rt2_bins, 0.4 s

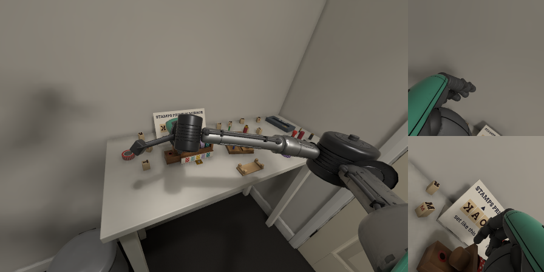R 591 -152 77, 33 -21 -92, 94 2 33, 29, tips 15 16 124, 15 77 125, 6 44 73, -10 41 62, -21 39 56. L 455 80 413, 54 -78 -31, -80 -60 9, 96, tips 15 12 123, 21 -106 124, 4 -106 125, -13 -107 122, -28 -104 102. Base. Head -25 21. Camera 198 -39 385, 73 -40 -55, -41 -91 11

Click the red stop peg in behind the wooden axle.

0 103 86 144 134 135 122 176 128 128 128 128 128 128 128 128 128 128 128 130 128 129 128 128 128 128 128 128 128 0 128 128 128 128 128 128 128 128 128 128 128 128 128 128 128 128 128 128 128 128
